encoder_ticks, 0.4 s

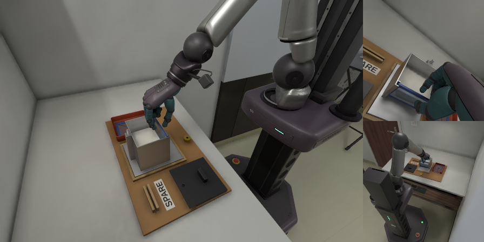R joints 49 16 37 123 -26 7 15, 489 -86 872, 2 0 -100, 99 -11 2, 8, tips 15 31 125, 15 63 126, 7 44 70, -10 41 64, -22 41 57. Torso joints 574. Camera 658 313 1240, -40 -66 -63, -87 50 3
2606,2232,2467,3446,1750,2127,2214,8,15,31,125,15,63,126,7,44,70,-10,41,64,-22,41,57,574

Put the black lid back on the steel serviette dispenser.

2630,2226,2494,3442,1762,2141,2203,7,15,31,125,15,63,126,6,44,74,-10,40,66,-21,40,59,574
